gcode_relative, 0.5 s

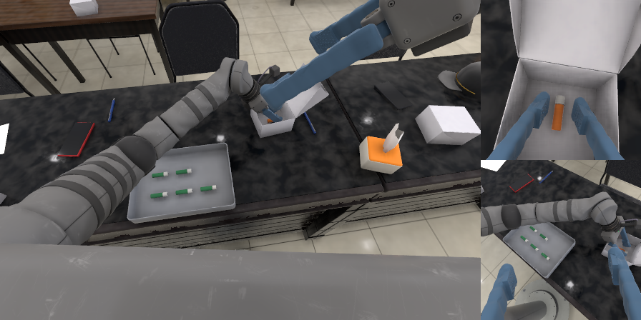R 342 -71 434, 35 53 -77, 84 -54 1, 124. L 625 -109 38, 18 -57 -80, -95 -30 0, 32. Camera 88 2 611, 51 1 -86, 3 -100 0

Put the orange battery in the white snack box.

T2 G91 G1 X-9.6 Y29.0 Z100.4 A-0.1 B0.2 C-0.4 S69.6
